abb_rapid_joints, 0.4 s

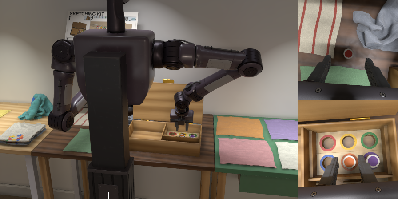R joints 62 84 -119 137 -12 -51 102, 305 -253 86, 43 0 -90, 0 -100 0, 36. L joints -13 8 -12 125 4 -93 11, 420 175 138, 31 0 -95, 0 -100 0, 64. Torso joints 820. Base. Camera -1165 -346 814, 92 16 -36, 17 -99 -1
T_ROB_R: MoveAbsJ [62.1,83.7,-119.1,136.6,-12.2,-50.9,102.4], vmax, fine, tool0;
T_ROB_R: g_MoveTo 36.5;
T_ROB_L: MoveAbsJ [-13.1,7.8,-12.2,125.5,3.6,-93.4,11.0], vmax, fine, tool0;
T_ROB_L: g_MoveTo 64.0;
Set_torso [820.4];
Set_base [0.0,0.0,0.0];

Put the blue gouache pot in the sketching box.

T_ROB_R: MoveAbsJ [68.0,94.7,-111.6,134.7,-31.6,-34.1,100.5], vmax, fine, tool0;
T_ROB_R: g_MoveTo 43.5;
